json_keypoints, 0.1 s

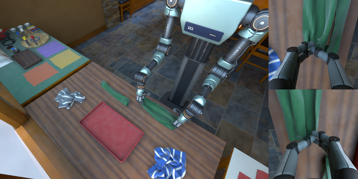R 495 -167 820, 14 17 -98, 99 -1 14, 0, tips 0 -2 142, 12 3 144, -12 5 145. L 500 137 821, 13 -21 -97, -99 1 -14, 0, tips 0 -1 141, 12 -3 145, -12 -1 144. Base. Camera 998 148 1724, -49 -38 -78, -61 79 0
{"right": {"points": [478.8, -187.3, 936.9, 485.4, -166.6, 818.4, 505.2, -166.8, 821.2], "thumb": [0.0, -1.9, 142.2], "index": [11.5, 2.7, 144.4], "middle": [-11.5, 4.5, 145.2]}, "left": {"points": [484.6, 162.4, 936.9, 490.5, 137.4, 819.2, 510.3, 137.2, 822.0], "thumb": [0.0, -1.0, 141.5], "index": [11.5, -2.8, 144.7], "middle": [-11.5, -1.1, 144.3]}, "base": [0.0, 0.0, 0.000]}

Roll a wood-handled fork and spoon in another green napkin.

{"right": {"points": [478.8, -187.3, 936.8, 485.4, -166.7, 818.3, 505.2, -166.8, 821.1], "thumb": [0.0, 0.9, 140.9], "index": [11.5, 1.4, 144.3], "middle": [-11.5, -0.4, 143.1]}, "left": {"points": [489.0, 160.4, 937.3, 493.2, 136.5, 819.4, 513.0, 136.3, 821.8], "thumb": [0.0, 4.0, 141.5], "index": [11.5, -5.3, 144.2], "middle": [-11.5, -4.6, 143.8]}, "base": [0.0, 0.1, 0.000]}
